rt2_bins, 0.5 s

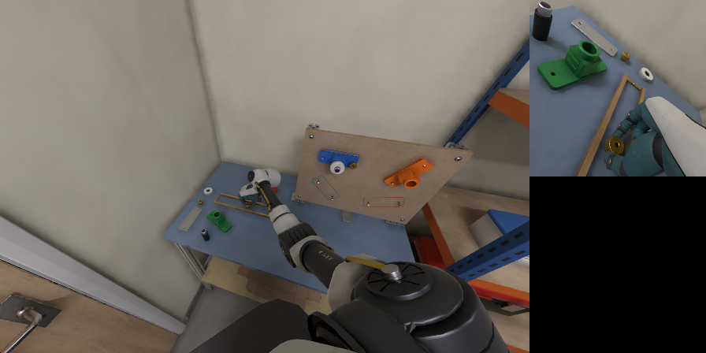R 591 -252 849, 0 0 -100, 74 67 0, 8, tips 16 31 124, 16 64 125, 6 44 65, -10 41 57, -21 41 52. Base. Head -30 42. Camera 66 -46 1544, 64 -37 -67, -50 -87 0

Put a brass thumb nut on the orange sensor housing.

0 109 125 154 128 103 84 255 128 128 128 128 128 128 128 128 127 127 129 128 128 129 127 128 128 128 128 128
